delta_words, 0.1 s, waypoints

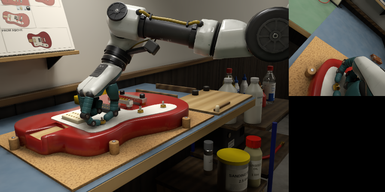R -105 206 585, 1 100 0, -73 0 -68, 7, tips 14 31 106, 22 62 108, 7 44 70, -10 41 62, -22 41 57. Base. Camera 258, -1 24 97, 100 4 0

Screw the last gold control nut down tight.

R left 1 tipaway 0 close 4t492503500i506496500m500500499r500500500l500500499 B500501500
